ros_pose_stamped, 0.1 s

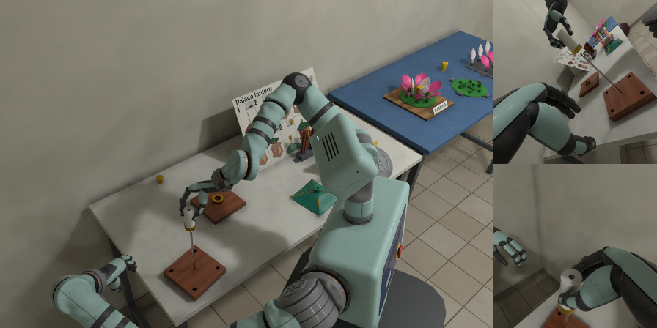R 466 89 276, 2 60 -80, 100 -6 -2, 21, tips 12 25 105, 19 58 106, 3 59 105. L 544 283 179, 2 -34 -94, -6 94 -34, 40, tips 13 -13 104, 18 -65 105, 4 -66 105. Base. Camera -27 749 1167, 34 -68 -66, -89 -46 2
right_pose: {position: {x: 0.4660, y: 0.0885, z: 0.2764}, orientation: {x: -0.691, y: -0.649, z: -0.225, w: 0.223}}
right_gripper: {position: 0.0207}
right_thumb: {thumb_x: 0.0123, thumb_y: 0.0249, thumb_z: 0.1054}
right_index: {index_x: 0.0187, index_y: 0.0580, index_z: 0.1057}
right_middle: {middle_x: 0.0034, middle_y: 0.0586, middle_z: 0.1051}
left_pose: {position: {x: 0.5439, y: 0.2827, z: 0.1788}, orientation: {x: -0.029, y: 0.984, z: -0.174, w: 0.004}}
left_gripper: {position: 0.0397}
left_thumb: {thumb_x: 0.0127, thumb_y: -0.0132, thumb_z: 0.1044}
left_index: {index_x: 0.0177, index_y: -0.0655, index_z: 0.1053}
left_middle: {middle_x: 0.0035, middle_y: -0.0655, middle_z: 0.1053}
base: {forward: 0.0000, left: 0.0000, turn_left: 0.000}

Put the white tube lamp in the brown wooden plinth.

right_pose: {position: {x: 0.4659, y: 0.0881, z: 0.2725}, orientation: {x: -0.691, y: -0.650, z: -0.225, w: 0.223}}
right_gripper: {position: 0.0062}
right_thumb: {thumb_x: 0.0130, thumb_y: 0.0338, thumb_z: 0.1035}
right_index: {index_x: 0.0181, index_y: 0.0525, index_z: 0.1045}
right_middle: {middle_x: 0.0037, middle_y: 0.0542, middle_z: 0.1039}
left_pose: {position: {x: 0.5436, y: 0.2831, z: 0.1788}, orientation: {x: -0.029, y: 0.984, z: -0.174, w: 0.005}}
left_gripper: {position: 0.0396}
left_thumb: {thumb_x: 0.0129, thumb_y: -0.0134, thumb_z: 0.1044}
left_index: {index_x: 0.0177, index_y: -0.0658, index_z: 0.1046}
left_middle: {middle_x: 0.0035, middle_y: -0.0654, middle_z: 0.1054}
base: {forward: 0.0000, left: 0.0001, turn_left: 0.000}
